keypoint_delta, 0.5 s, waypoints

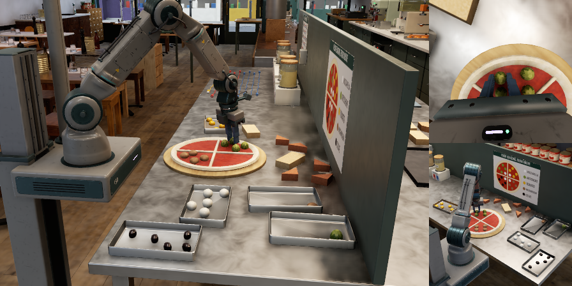R 72 524 1512, 14 98 11, 61 0 -79, 27. Base. Camera 564, 0 34 94, 100 0 0

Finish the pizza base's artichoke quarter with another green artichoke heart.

R500502500492499511510499488 B500500500
